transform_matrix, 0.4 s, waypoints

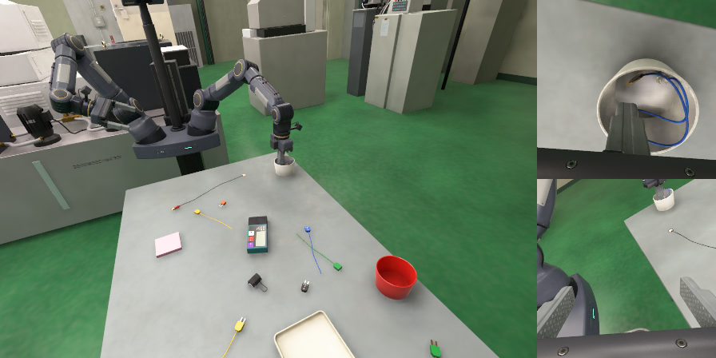R 387 -102 286, -7 89 -45, 94 -10 -33, 110. L 538 484 50, -8 -7 -99, 96 27 -10, 0. Base. Camera 1496 272 601, -83 13 -54, 21 98 -8
right matrix: 0.339 0.938 -0.068 0.387 0.444 -0.096 0.891 -0.102 0.829 -0.333 -0.449 0.286; gripper: 0.110
left matrix: -0.279 0.957 -0.078 0.538 0.959 0.274 -0.074 0.484 -0.049 -0.096 -0.994 0.050; gripper: 0.000
base: 0.000 0.000 0.000

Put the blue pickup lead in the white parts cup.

right matrix: 0.338 0.939 -0.068 0.386 0.444 -0.095 0.891 -0.102 0.830 -0.332 -0.449 0.287
left matrix: -0.180 0.980 -0.083 0.540 0.981 0.173 -0.090 0.482 -0.074 -0.097 -0.993 0.034
